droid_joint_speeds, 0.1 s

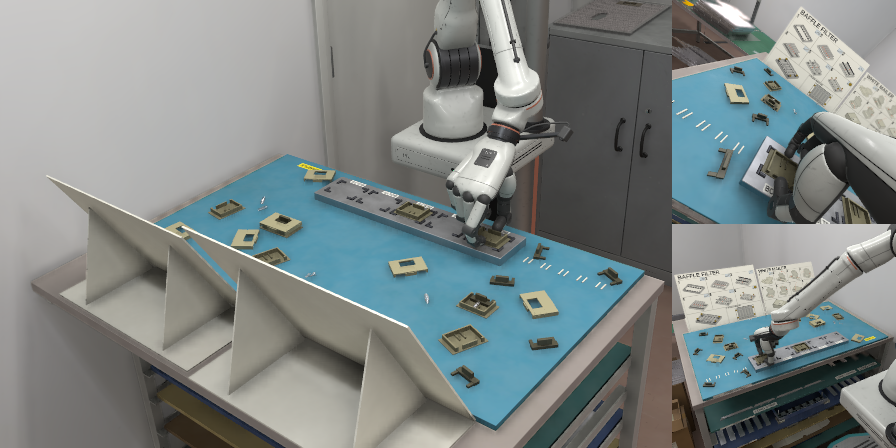R joints -52 12 123 -71 39 92, 469 367 29, 3 2 -100, 100 0 3, 22, tips 24 37 154, 24 97 157, 9 64 89, -15 61 79, -31 59 72. Torso joints 427. Base. Camera 1700 1137 904, -63 -60 -50, -66 75 -7

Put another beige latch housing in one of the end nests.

[-0.01, -0.05, -0.02, 0.08, 0.05, -0.11, 0.82, 0.000, -0.010, 0.002, -0.001, 0.009, 0.001, 0.000, 0.000, 0.000, 0.000, 0.000, 0.000, 0.000, 0.000, 0.000, 0.001, 0.000, 0.000, 0.00]
